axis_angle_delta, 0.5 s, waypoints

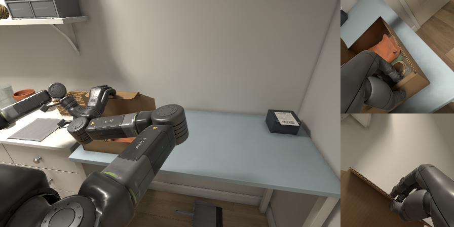R 592 10 241, 93 0 -36, 36 8 93, 0, tips 16 39 124, 22 55 126, 4 54 125, -12 51 121, -27 57 109. L 546 123 64, 0 0 -100, 8 100 0, 5, tips 15 -34 124, 20 -54 126, 4 -54 125, -13 -53 121, -27 -51 109. Base. Camera -64 -411 567, 84 19 -50, 20 -98 -4

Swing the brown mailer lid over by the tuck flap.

right position: 0.0 0.1 -1.5; rotation: -0.40 -0.92 0.07 1.3; gripper: 0.0; thumb: 0.1 1.5 -0.5; index: -0.2 -1.3 -0.5; middle: 0.0 -0.5 -0.2; ring: 0.0 -0.3 -0.2; little: -0.1 -0.1 0.0
left position: 0.0 0.0 0.0; rotation: -0.30 0.20 0.93 0.1; gripper: 0.0; thumb: 0.1 -1.8 -0.7; index: -0.1 1.0 -0.4; middle: 0.1 0.4 -0.2; ring: 0.0 0.2 -0.1; little: 0.0 0.0 -0.1
base: 0.0 0.0 0.0
